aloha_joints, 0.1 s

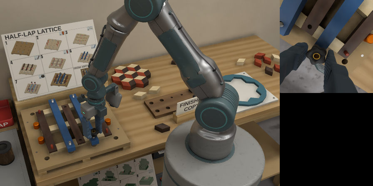R joints -45 33 124 1 23 -155, 344 314 106, 0 1 -100, 33 -94 -1, 39. Torso joints 298. Base. Camera -655 604 1077, 72 -34 -60, -41 -91 2
[-0.784, 0.575, 2.159, 0.010, 0.397, -2.707, 0.44, 0.298, 0.000, 0.000, 0.000]

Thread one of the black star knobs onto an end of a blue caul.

[-0.780, 0.578, 2.158, 0.007, 0.395, -2.709, 0.33, 0.298, 0.000, 0.000, 0.000]
